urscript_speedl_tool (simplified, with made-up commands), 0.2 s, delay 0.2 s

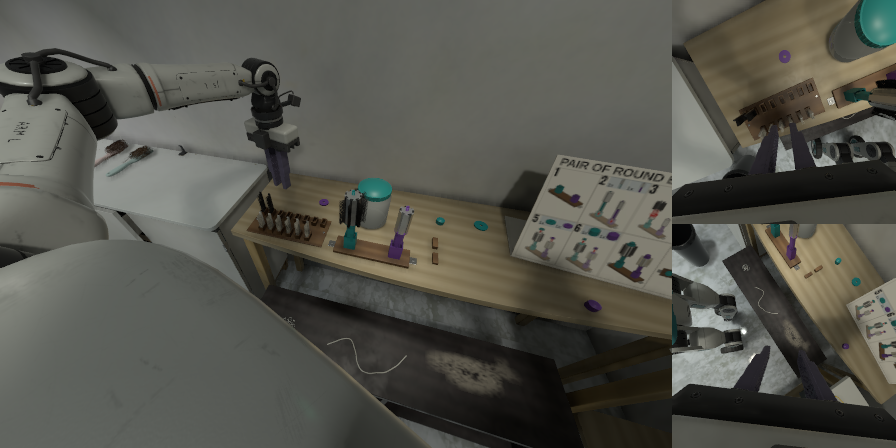R 437 248 52, -16 96 24, 84 0 55, 51. L -154 389 545, 1 100 0, 86 -1 -51, 21. Base. Head 38 46. Camera 576, 0 72 70, 100 0 0

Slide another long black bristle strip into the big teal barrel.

right: speedl(in_tool([0.000, 0.000, 0.000, 0.00, 0.00, 0.00]), a=5)
right: rq_move(154)
left: speedl(in_tool([0.029, -0.150, 0.124, -0.01, 0.01, -0.44]), a=5)
left: rq_move(212)
set_base([0.000, 0.000, 0.00])
set_head([0.00, 0.00])
